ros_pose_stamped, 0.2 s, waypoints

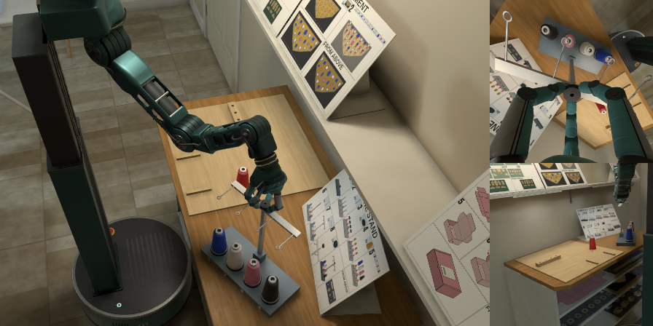R 426 -460 325, 0 0 -100, -35 94 0, 27, tips 0 -21 152, 20 11 153, -19 11 153. Base. Camera 90 -1262 1440, 21 64 -74, 96 -28 4
pose: {position: {x: 0.4261, y: -0.4600, z: 0.3250}, orientation: {x: 0.177, y: -0.984, z: -0.001, w: 0.002}}
gripper: {position: 0.0272}
thumb: {thumb_x: 0.0000, thumb_y: -0.0206, thumb_z: 0.1524}
index: {index_x: 0.0196, index_y: 0.0113, index_z: 0.1526}
middle: {middle_x: -0.0195, middle_y: 0.0112, middle_z: 0.1534}
base: {forward: 0.0000, left: 0.0000, turn_left: 0.000}

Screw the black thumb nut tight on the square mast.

pose: {position: {x: 0.4258, y: -0.4599, z: 0.3242}, orientation: {x: 0.144, y: -0.990, z: -0.002, w: 0.000}}
gripper: {position: 0.0115}
thumb: {thumb_x: 0.0000, thumb_y: -0.0187, thumb_z: 0.1523}
index: {index_x: 0.0163, index_y: 0.0089, index_z: 0.1516}
middle: {middle_x: -0.0160, middle_y: 0.0093, middle_z: 0.1514}
base: {forward: 0.0009, left: 0.0000, turn_left: 0.000}
